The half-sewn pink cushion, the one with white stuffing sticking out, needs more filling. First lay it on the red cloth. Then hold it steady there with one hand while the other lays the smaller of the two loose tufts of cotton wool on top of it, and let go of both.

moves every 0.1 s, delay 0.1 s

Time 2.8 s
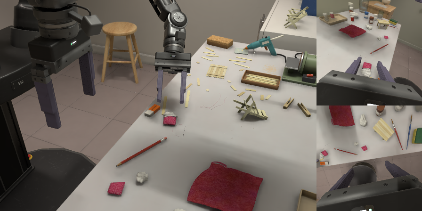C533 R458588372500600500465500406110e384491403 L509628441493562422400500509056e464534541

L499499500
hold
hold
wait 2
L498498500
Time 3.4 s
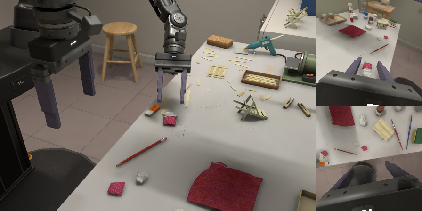C533 R458588372500600500465500406110e384491403 L509628441493561421400500509056e464535541

hold
hold
R500500500500500499460 L499500500
R502503500500499498460 L499504499
R504507501499497496460 L499509497
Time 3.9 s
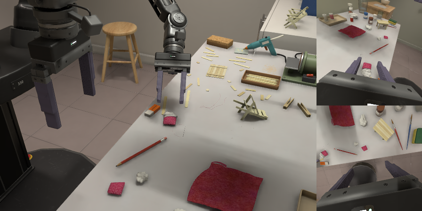C533 R458588372501600500465500406110e384491403 L508627441493561421400500509056e464535541

R509513502499495491500 L499516494
R513518502499494487500 L498522493
R515522503499493485460 L499521494501500500500
R517524504498491484460 L499517495
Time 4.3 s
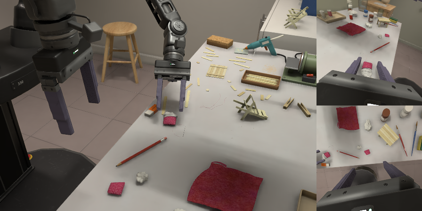C533 R462594373512599499471503404093e382491402 L508634438493561421400500510056e467540540

R518524504498491483465 L499512497
R519524505499491483500 L499508498500500500467
R518523504499491483500 L499503499
R517523504499492483500
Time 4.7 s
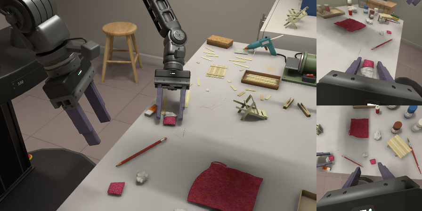C533 R471605375536593501486506401057e382492399 L508641437492562422400500510056e468545538

R513519503499493486500
R510514502499494489500
R510512503499495490500 L499499500
R509513504499495490500
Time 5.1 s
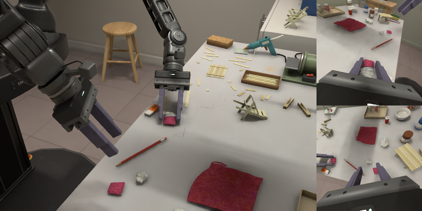C533 R477614376554584504498506400049e382497389 L508641437492562422400500510039e468545538

R509512503499495490500
R509511502499495491500
R509511503500495491500
R511513504500494489500
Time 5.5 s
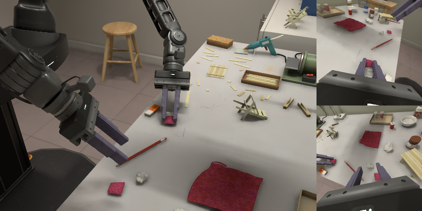C533 R482621377565575507507503400049e377512369 L508641437492562422400500510024e469545538

R513515504499494487500
R512513502499495488500 L499495500
R508508501500496491500 L499490500
R503504502500498495500 L500483498
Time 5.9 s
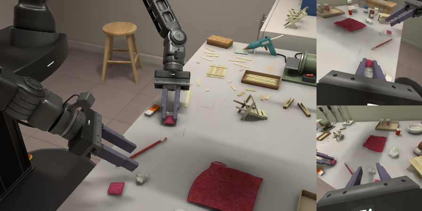C533 R487627378576564512516500401049e370532355 L508640436492562422400500510024e468543538

R500501502 L502476494
L502477492
L501484493
L500492496
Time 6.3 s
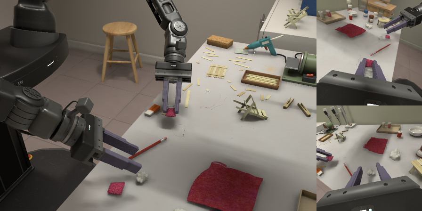C533 R488628378578562513517500401049e369534354 L509631434492562422400500510024e467538536

L501496499
hold
hold
L499500501
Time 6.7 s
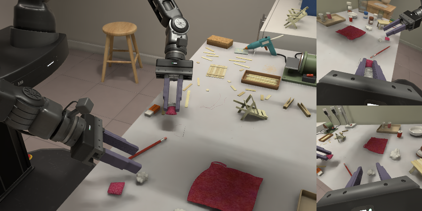C533 R488628378578562513517500401049e369534354 L509629433492562422400500510024e467537536

hold
hold
R499498501 L499500502
hold
R499499501
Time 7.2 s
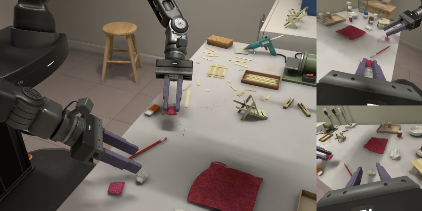C533 R488628378578562513517500401049e369534354 L509630433492562422400500510024e467538536

hold
hold
R500503501 L502500495500499500500
R502509501 L504500488500497500500
R505516501 L508500477500495500500
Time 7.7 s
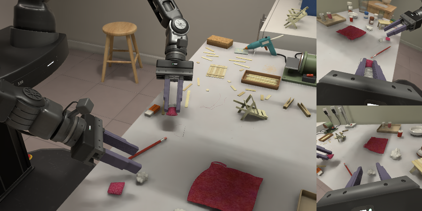C533 R488629379578562513517500401049e369535353 L510630432493562422400500508024e467538535

R507521501 L511500466500493500500
R507521501 L514500459500491499500
R505516501 L516500455500490499500
R503511501 L516500454500490500500
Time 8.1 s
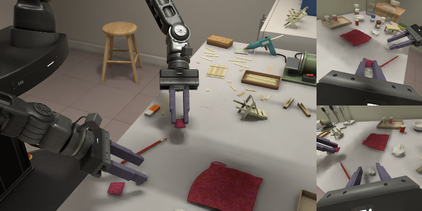C533 R491639379578562513517500401049e374545351 L517631413504562422400500495024e470541522

R502507500500500500465 L516500454500489500500
R501503501 L517500454499489499500
L517500454499490499500
L517500455500490500500
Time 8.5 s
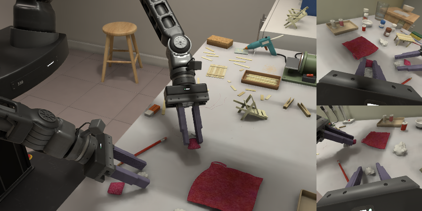C533 R492641379578562513517500401044e375547351 L523631395514561422402499482024e470544508

R499499500 L517501455500489499500
L516505457500489499500
L514509461500491500500
R499499501500500500497 L509512473500494499500
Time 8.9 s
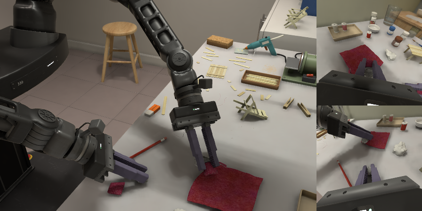C533 R492641379578562513517500401015e375547351 L531633375525562426405499468024e465552486

R499498501 L505515487500496499500
R500493501 L503513497
R501487501 L500509500499499499527
R504478501 L499504501
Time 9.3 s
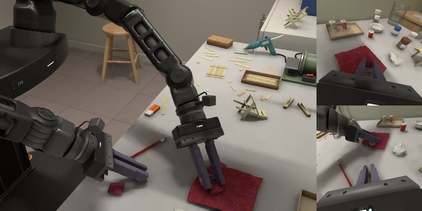C533 R492639379578562513517500401012e375546351 L533639369529562427407500463024e459563475

R507472500 L499502502500500500500
R507476500
R506484499499500499503
R504492499
